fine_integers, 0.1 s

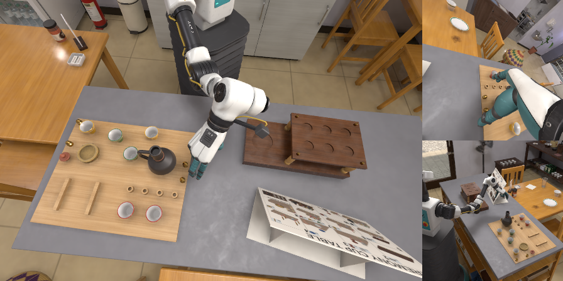R 580 -450 229, 0 0 -100, 26 -97 0, 96, tips 16 -12 123, 24 105 125, 6 106 126, -10 40 66, -22 39 59. Base. Camera 721 -566 791, -31 26 -91, 60 80 3
57952,-45003,22877,31140,4125,49,9600,1565,-1195,12313,2398,10509,12454,636,10569,12571,-1034,4014,6594,-2176,3937,5931,0,0,0

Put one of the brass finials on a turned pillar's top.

57969,-45001,22871,31138,4124,46,9600,1626,-1166,12346,2411,10601,12446,643,10590,12568,-1039,4004,6592,-2149,3938,5915,-1,0,-60
